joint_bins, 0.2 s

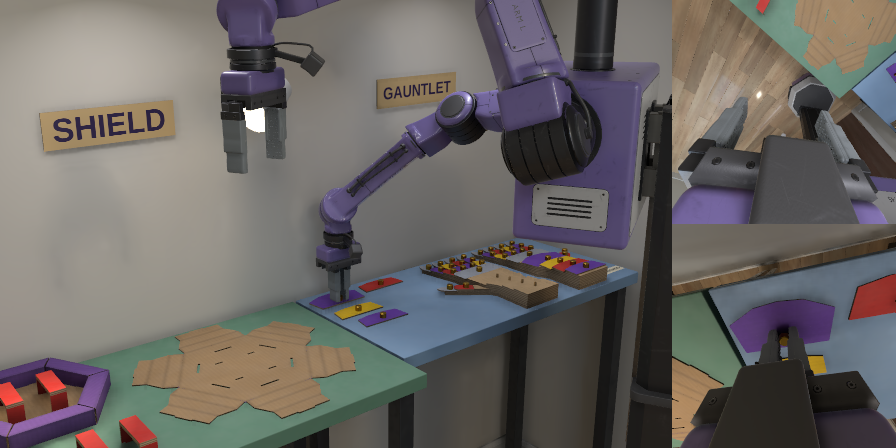R joints 83 13 42 47 -41 -59 68, 605 -204 19, 0 0 -100, -47 -88 0, 14. L joints 162 -15 -35 102 49 -87 -14, 445 383 467, 0 0 -100, 0 -100 0, 94. Torso joints 831. Base. Camera -135 1314 687, 42 -86 -28, -90 -44 -2

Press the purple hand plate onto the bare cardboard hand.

153 147 125 169 116 131 142 28 128 128 128 129 128 129 127 255 129 128 128 128
